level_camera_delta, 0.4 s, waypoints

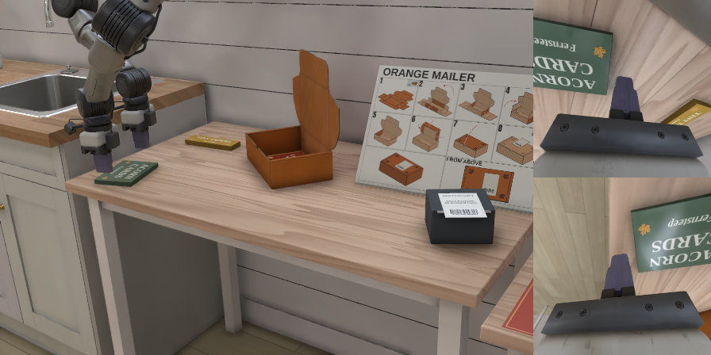R -446 556 1551, 0 100 0, 33 1 94, 0. L -383 557 1734, 0 100 0, 34 0 94, 0. Base. Camera 1395, -2 36 93, 100 6 0

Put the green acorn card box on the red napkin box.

R502522501500499500500 L499521498500499501500 B500500500
